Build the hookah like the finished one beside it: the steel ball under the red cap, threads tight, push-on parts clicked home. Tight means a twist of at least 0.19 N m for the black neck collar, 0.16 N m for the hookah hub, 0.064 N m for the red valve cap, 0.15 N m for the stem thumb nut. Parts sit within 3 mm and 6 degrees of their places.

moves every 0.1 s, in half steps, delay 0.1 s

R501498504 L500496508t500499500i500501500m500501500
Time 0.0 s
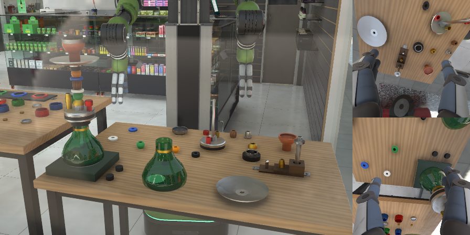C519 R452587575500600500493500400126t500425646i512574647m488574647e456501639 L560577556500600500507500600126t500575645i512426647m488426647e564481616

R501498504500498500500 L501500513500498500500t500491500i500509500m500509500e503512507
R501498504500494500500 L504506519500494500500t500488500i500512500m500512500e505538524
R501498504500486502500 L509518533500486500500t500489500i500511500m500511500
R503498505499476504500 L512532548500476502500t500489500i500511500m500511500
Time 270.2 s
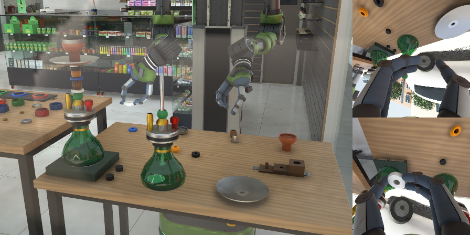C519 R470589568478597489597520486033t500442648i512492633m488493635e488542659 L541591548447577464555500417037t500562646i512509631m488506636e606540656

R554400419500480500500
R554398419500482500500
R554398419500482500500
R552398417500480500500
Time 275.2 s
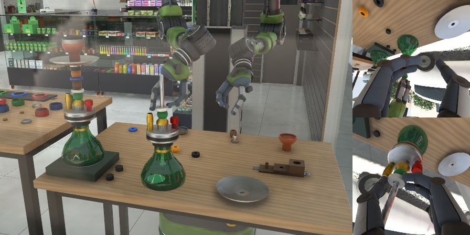C519 R498585524489594469597517518035t500440648i512492633m488493634e499534628 L541591548446577465555500417037t500562646i512509631m488506636e606540656

Rm500499500
hold
hold
hold
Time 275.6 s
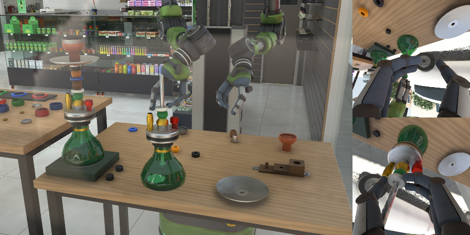C519 R498585524489594469597517518035t500440648i512492633m488493635e499534628 L541591548446577464555500417037t500562646i512509631m488506636e606540656

R500494502 L500504510502494500500t500496500i500478511m500478508
R500486502 L502510518504486500500t500488500i500461515m500465510
R500474506m500500499 L505522534506470498500m500468509
R498462514t500499500 L509532546508456498500t500489500
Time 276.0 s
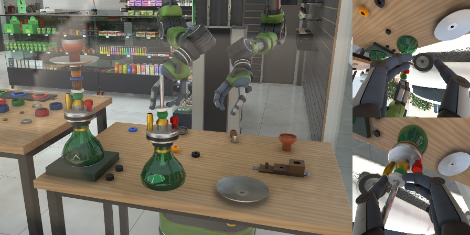C519 R499583524489594468597517518035t500440648i512492633m488493634e499534628 L542593550449578462561502421056t500553646i512480645m488479645e608539656

R495450530t500496499m500501500 L511542560512440498500t500489500
R489444546t500495499 L515546568514430500500t500488500
R479446564502496498500t500495498 L516550574514424502500t500488500
R472458579502492496500 L516554576514424504500t500488500
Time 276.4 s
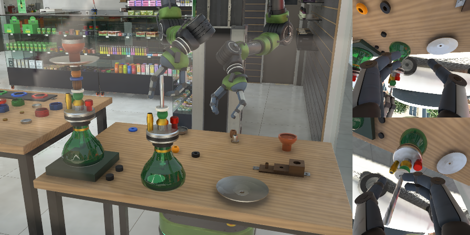C519 R497573532490594469597517519040t500435647i512492633m488493634e497536634 L545602562468581451589507455050t500538646i512471646m488471647e613539652

R468478591504480494500t500498499 L518558578514422506500t500496499i500503499m500503499
R468498597506468492500 L520560580516422508500t500484496i500513497m500513497
R472520603510454492500 L520564580516422510500t500497499i500501500m500501499
R476536607510442494500 L522568582516422512500t500485496i500508498m500508498
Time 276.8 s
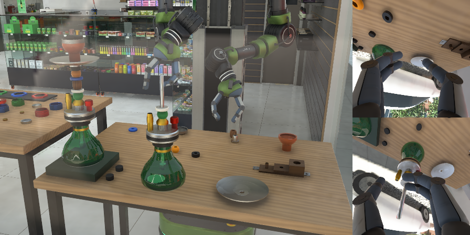C519 R492573546498596471593512534041t500434646i512492633m488493634e491541650 L548611573485584447599513494032t500527644i512478645m488478645e612540645

R484548610512434496500 L524568584514422512500t500504502i500493502m500492502
R488552614512430496500 L524566586512420512500t500504502
R490552614512428498500 L524558590510418510500
R492552614512428498500 L524548594510414506500
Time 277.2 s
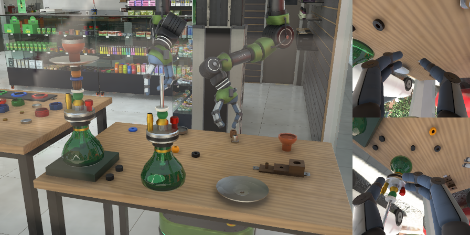C519 R490582567512598481569505573042t500434646i512492633m488493634e487543673 L553623589506587450587519545041t500530645i512472647m488471647e609541642

R492548604512434500500 L524538600512412502500i500498500m500499500
R494542592510442502500 L526528603514410498500
R495532570508456502500 L524524606516408496500
R497522548506470502500 L524520606518408498500
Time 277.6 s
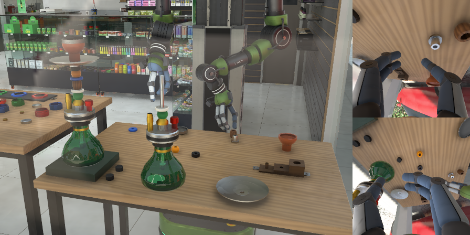C519 R489589581516598491544501590042t500434646i512492633m488493634e487540688 L558628605527589463558515580043t500531646i512470647m488471647e606542640

R499512526502484500500 L524520600518412500500
R500506512 L522516590516420502500
L517512568512438502500
L511508548510458502500
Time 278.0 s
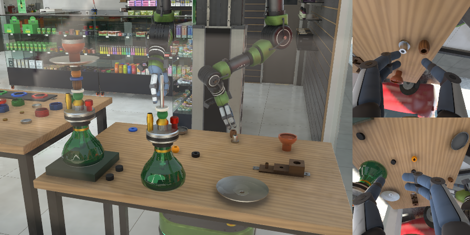C519 R489591584516598493538501593042t500434646i512492633m488493634e488540691 L562631620540591487516507598043t500531646i512470647m488471647e608541642

L507506528506476502500
L502504516504486502500
hold
L500500502
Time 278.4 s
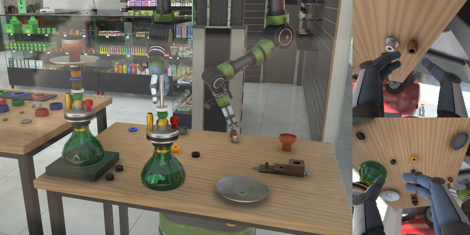C519 R489591585516598493538500593042t500434646i512492633m488493634e488540691 L563631624541591494505505600043t500531646i512470647m488471647e609541643

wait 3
L500500502
hold
hold
R502500500502498500500
hold
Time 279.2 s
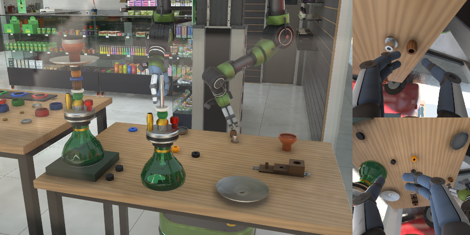C519 R489591584516598493537500593042t500434646i512492633m488493634e488540691 L563631624540591494504505600043t500531646i512470647m488471647e610541643

hold
R500500502
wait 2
L500506500
L502516500
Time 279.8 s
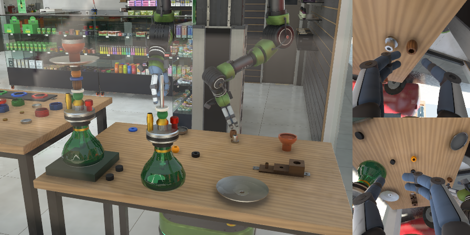C519 R489591584517598494537500593042t500434646i512492633m488493634e488540690 L563631624540591494504505600043t500531646i512470647m488471647e609541643

L502532500
L504542500
L504544500
L502538502
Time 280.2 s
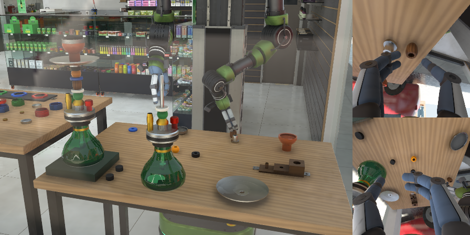C519 R489591584517598494537500593042t500434646i512492633m488493634e488540690 L564638624541591494505505600043t500531646i512470647m488471647e607542641

L500528502
L500516502
L502508500
hold
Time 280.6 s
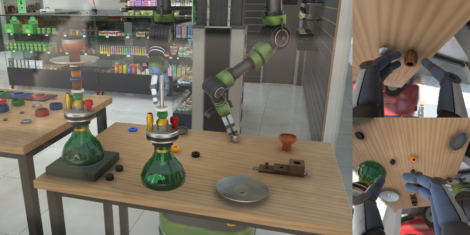C519 R489591584517598494537500593042t500434646i512492633m488493634e488540690 L564641624541591494505505600043t500531646i512470647m488471647e605542641

hold
hold
Lt500496500i500504500m500505500
Lt500495500i500505500
Lt500495500m500505500
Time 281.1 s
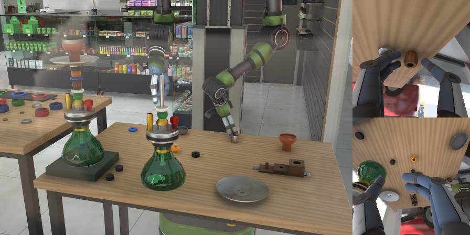C519 R489591584517598494537500593042t500434646i512492633m488493634e488540690 L564642624540591494504505600036t500527646i512474646m488474647e605542641

Lt500495500i500505500m500505500
Lt500495500i500505500m500505500
Lt500495500i500505500m500505500
Lt500495500i500505500m500505500
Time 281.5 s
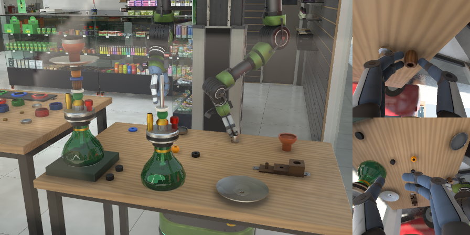C519 R489591584517598494537500593042t500434646i512492633m488493634e488540690 L564642624540591494504505600026t500522646i512478646m488479647e605542641

Lt500495500i500505500m500505500
Lt500499500i500499500m500505500
Lt500498499i500501499m500502499
L500500502t500494498i500504499m500503499
Li500505499
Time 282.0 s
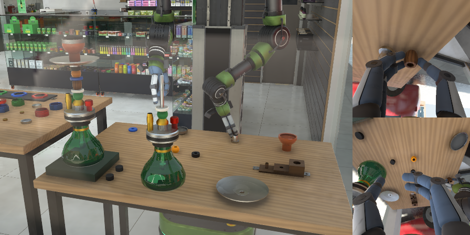C519 R489591584517598494537500593042t500434646i512492633m488493634e488540690 L564642624540591494504505600022t500520646i512479646m488482647e605542641

Lt500495498m500503499
Lt500495498m500504498
hold
hold
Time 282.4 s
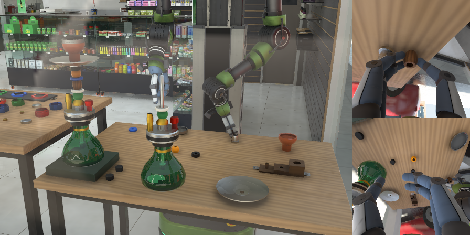C519 R489591584517598494537500593042t500434646i512492633m488493634e488540690 L564642624540591494504505600021t500519645i512480647m488482647e605542641

Lm500504499
hold
hold
L500494500
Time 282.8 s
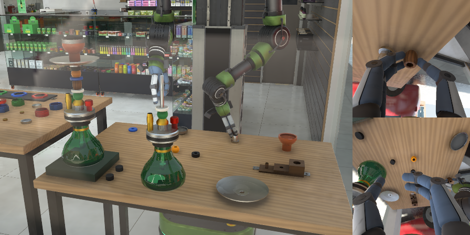C519 R489591584517598494537500593042t500434646i512492633m488493634e488540690 L564642624540591494504505600021t500519645i512480647m488482646e605542641

L500488500498500500500
L500472498496502498500
L498458494494506498500
L494444482488512498500
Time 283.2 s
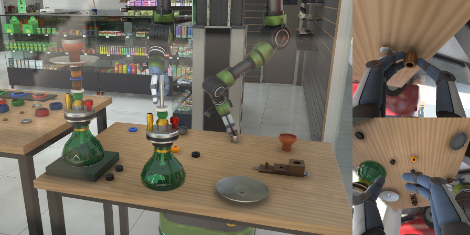C519 R489591584517598494537500593042t500434646i512492633m488493634e488540690 L563638623541591492506506600021t500519645i512480647m488482647e607542641

L487436466484522498500
L479442444484536502500
L472452421486550504500
L464466399492564510500i500506498
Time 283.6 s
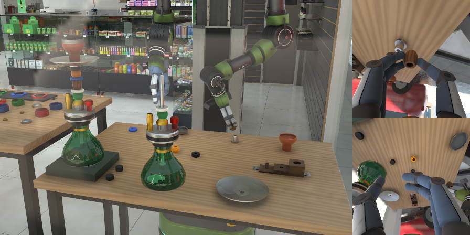C519 R489591584517598494537500593042t500434646i512492633m488493634e488540690 L561629617538590479520514597021t500519645i512480647m488482647e609541641

L460476383498572512500t500495499m500505499
L455480375502578510500t500494498i500507498m500506498
L453476373502580506500t500493498
L449468375500582500500
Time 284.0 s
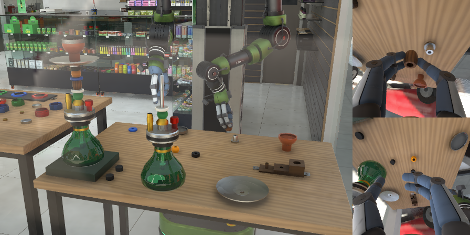C519 R489591584517598494537500593042t500434646i512492633m488493634e488540690 L552624594517592465561518577021t500519645i512480646m488482646e603542640

L447460377498582496500
L444448383494578494500
L444440389492574492500
L442426399492568492500
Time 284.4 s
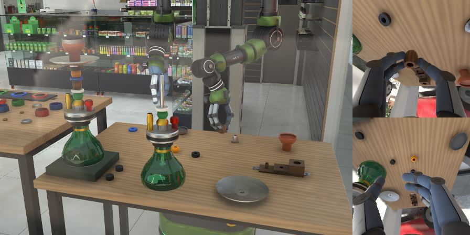C519 R489591584517598494537500593042t500434646i512492633m488493634e488540690 L544618576504592460587517547021t500519645i512480646m488482646e595543636

L440414409492562492500
L442402419494552492500
L442396427496546492500
L443390431498542492500
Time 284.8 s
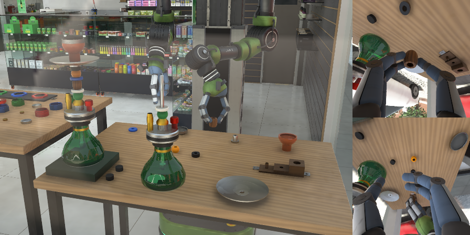C519 R489591584517598494537500593042t500434646i512492633m488493634e488540690 L533603560493590458598514513021t500519645i512480646m488482646e589543632

L443388433498540494500
L443388433498538494500
L443388433498538494500
L443388435498540492500
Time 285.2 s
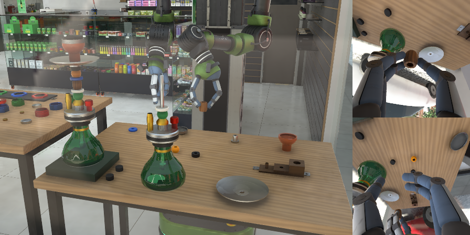C519 R489591584517598494537500593042t500434646i512492633m488493634e488540690 L522582547486590460599510487021t500519645i512480646m488482646e580541625

L443386435496540492500
L443386433496540494500
L441388433496538494500
L437394435498536496500
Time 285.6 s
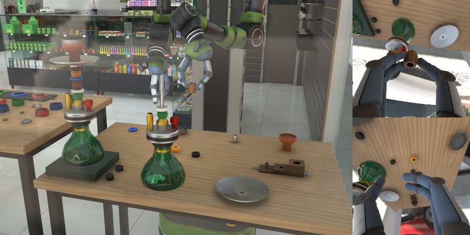C519 R489591584517598494537500593042t500434646i512492633m488493634e488540690 L513565537481591462594506466021t500519645i512480646m488482646e570538615

L431404437498532496500
L425424442500526498500
L423442450500520500500
L435462463502512500500
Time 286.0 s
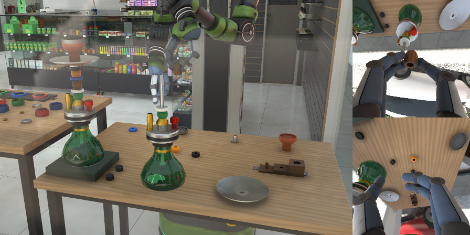C519 R489591584517598494537500593042t500434646i512492633m488493634e488540691 L500550526476591466586504450021t500519645i512480646m488482646e558531605

L452476477502508502500
L472488487
L486494494
hold
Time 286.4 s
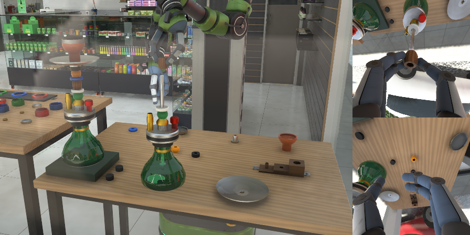C519 R489591584517598494537500593042t500434646i512492633m488493634e488540691 L492546522474591468584505446021t500519645i512480646m488482646e553527601

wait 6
L504498502
hold
hold
L502504502502500500500
L502510500504500500500
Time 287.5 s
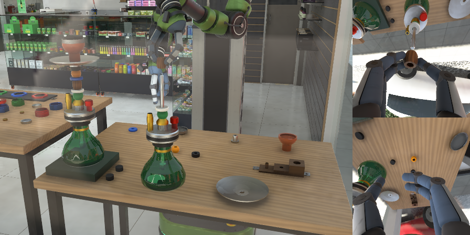C519 R489591584517598494537500593042t500434646i512492633m488493634e488540691 L492546522474591468584505446021t500519645i512480646m488482646e553527601

L502520500506500498500
L504530498
L502540500504500498500
L502548502
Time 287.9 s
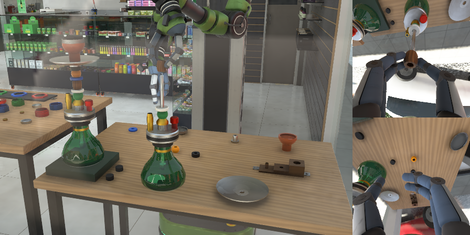C519 R489591584517598494537500593042t500434646i512492633m488493634e488540691 L492550521475592471584505446021t500519645i512480646m488482646e553527600

L502560502
L502574502
L504584502
L504586502
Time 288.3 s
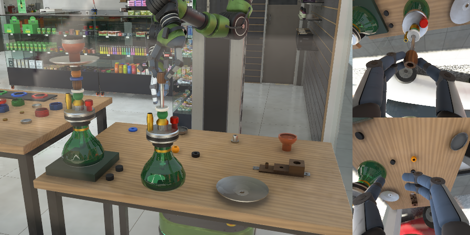C519 R489591584517598494537500593042t500434646i512492633m488493634e488540691 L492561521476593471584505446021t500519645i512480646m488482646e555528602

L504578502
L502564502
L502542504
L502524504
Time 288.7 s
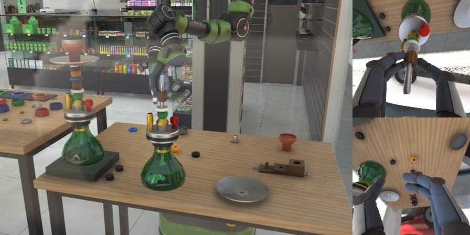C519 R489591584517598494537500593042t500434646i512492633m488493634e488540691 L492574521476593471584505446021t500519645i512480646m488482646e556529603

L502510502
hold
hold
hold
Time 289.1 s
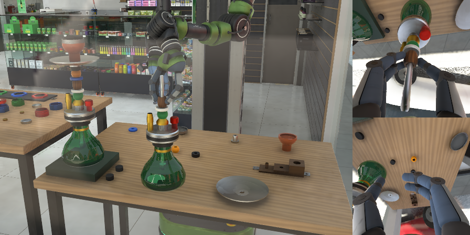C519 R489591584517598494537500593042t500434646i512492633m488493634e488540691 L492577521476593471584505446021t500519645i512480646m488482646e556529603

R498506512498504502500t500503499i500521509m500521509 Lt500495499i500505498m500503499
R492514522498510502500t500511499i500546513m500545512 Lt500498500i500502500m500501500
R483530544496520502500t500511500 L502492504t500501500i500499500m500499500
R473546565494528504500t500512500 L504484506t500502500i500498500m500498500
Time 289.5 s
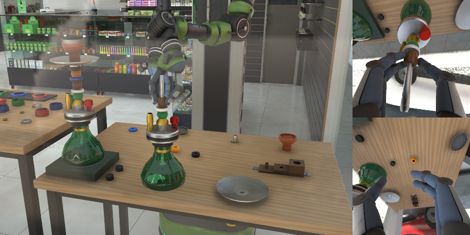C519 R487594589515598491543501590070t500444645i512530646m488531646e488539694 L492576521476593471584505446023t500521646i512479647m488481647e556529603

R464562587494536504500t500513500 L508472514t500503500i500497500m500497500
R458570599494542506500t500512500 L514462522t500504500i500496500m500496500
R454576605494546508500t500512500 L525452538t500506500i500495500m500494500
R454578607494548508500t500509500i500493500m500493500 L537452551
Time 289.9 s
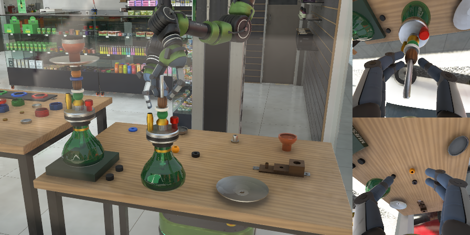C519 R480605603510599486561505579064t500456645i512537646m488538646e489533709 L494571524475593471584505446031t500525646i512476647m488477647e558531605

R454578607492548508500t500502500i500501500m500500501 L555466563496504502500m500496500
R454578609494548508500t500508499i500495500m500494500 L571488567492510504500
R454578609494548510500t500501500i500504500m500503500 L587516562488518506500
R454578607496548510500m500503500 L601540554484524508500
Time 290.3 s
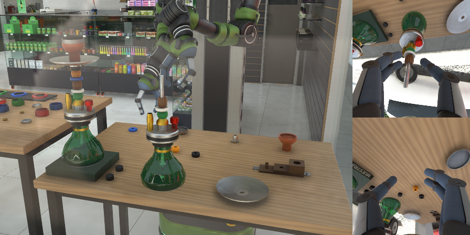C519 R472618621501598481581510558054t500463645i512534646m488534647e490527719 L504568535472591469581505442037t500528646i512473647m488474647e570538616

R454578605496548512500 L609558546482528510500
R454578603496546510500 L613568542480530512500
R456572597498544510500t500499500 L615570540480532512500
R462562585498538508500 L613570540480532514500
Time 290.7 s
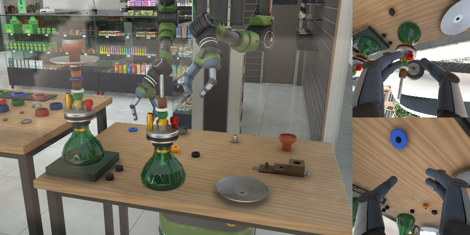C519 R464632638490598480593516534059t500461645i512538646m488538647e495525721 L523578542461585466569503428037t500528646i512473647m488474647e592543634

R471546563500528508500 L605566536482528514500
R481530542500518506500 L591558532484524514500
R488516522500510502500 L569544525486518510500
R494508512500506500500 L546530517490512508500
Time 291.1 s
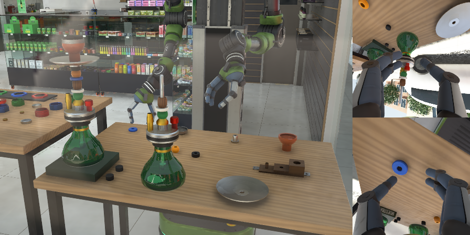C519 R460638647484597482596519522060t500461645i512538646m488538647e504526719 L539588547449579465558501418037t500528646i512473647m488474647e605540652

R496504504 L524516510
L510508504498504502500
hold
hold
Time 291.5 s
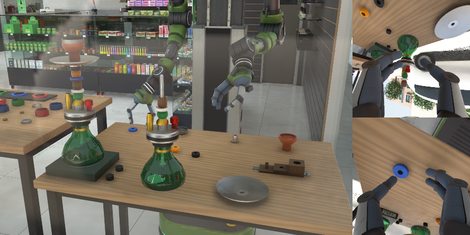C519 R460638648484597482596519520060t500461645i512538646m488538647e507526717 L542591548446577465555500416037t500528646i512473647m488474647e606540656

hold
hold
hold
L500500498
L498500498
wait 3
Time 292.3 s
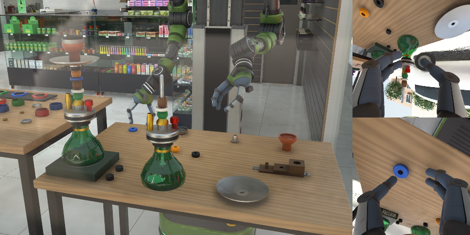C519 R460638648484597482596519520060t500461645i512538646m488538647e507526717 L541591548446577465555500416037t500528646i512473647m488474647e606540656

Rt500490500i500492500m500492500
Rt500474500i500483502m500483502
Rt500475500i500472493m500472493
Rt500481499i500472491m500472491
Ri500473489m500473489
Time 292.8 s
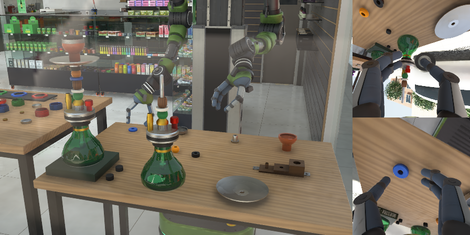C519 R460638648484597482596519520063t500438646i512518645m488518645e507526717 L541591548446577465555500416037t500528646i512473647m488474647e606540656

Rt500497500i500478491m500480492
hold
Ri500492496
hold
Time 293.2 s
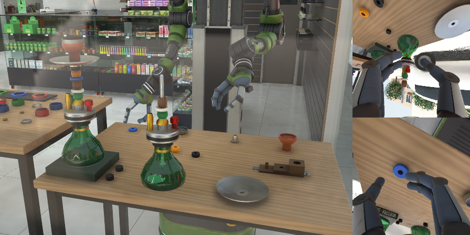C519 R460638648484597482596519520043t500433646i512493634m488494635e507526717 L541591548446577465555500416037t500528646i512473647m488474647e606540656

hold
R500508500
R500518500500500502500
R500534500
